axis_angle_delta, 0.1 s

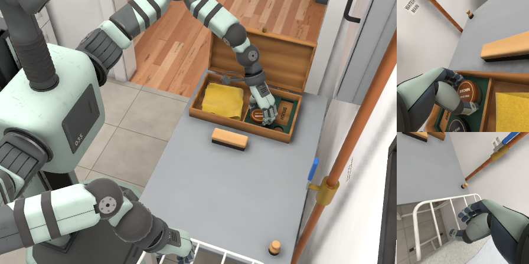R 459 -232 174, -18 -10 -98, 86 47 -21, 30, tips 13 18 105, 17 61 106, 3 61 105, -11 61 102. L 527 329 36, 0 0 -100, -82 57 0, 50, tips 12 -6 104, 17 -69 105, 3 -70 105, -11 -64 102. Base. Camera 632 -554 1049, -20 59 -78, 94 34 1

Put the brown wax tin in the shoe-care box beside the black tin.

right position: 0.0 0.0 0.0; rotation: 0.92 0.40 0.04 0.1; gripper: 3.1; thumb: 0.0 0.0 0.0; index: 0.0 0.1 -0.1; middle: 0.0 0.0 0.0; ring: 0.0 0.0 0.0
left position: -0.1 -0.1 -0.4; rotation: 0.12 0.91 -0.40 0.2; gripper: 3.6; thumb: 0.1 -1.9 -0.2; index: 0.0 1.1 -0.1; middle: 0.0 0.6 -0.1; ring: 0.0 0.2 0.0
base: 0.0 0.0 0.0
